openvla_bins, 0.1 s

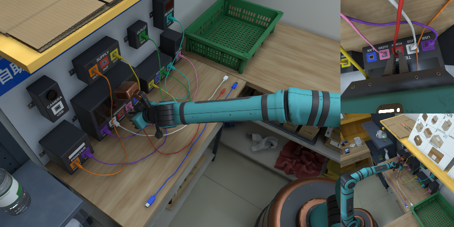R -158 6 1066, -67 2 74, -56 64 -52, 11. Camera 906, 0 -63 -78

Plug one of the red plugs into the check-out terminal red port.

126 128 130 128 128 128 0
